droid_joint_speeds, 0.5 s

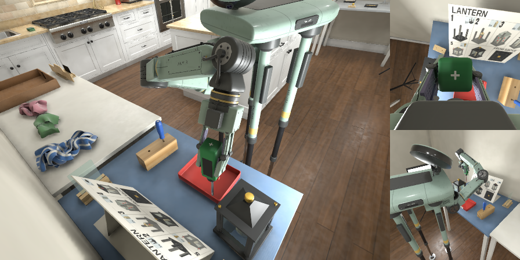R joints -5 115 -65 94 91 -103 71, 552 442 1122, 40 23 -89, 51 -86 0, 42. Torso joints 615. Base. Camera 713 711 1505, -32 -68 -66, -87 48 -7

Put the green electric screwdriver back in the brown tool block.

[0.59, -0.16, 0.25, 0.51, 0.10, -0.06, 0.07, 0.73, -0.002, 0.000, 0.000, 0.000]
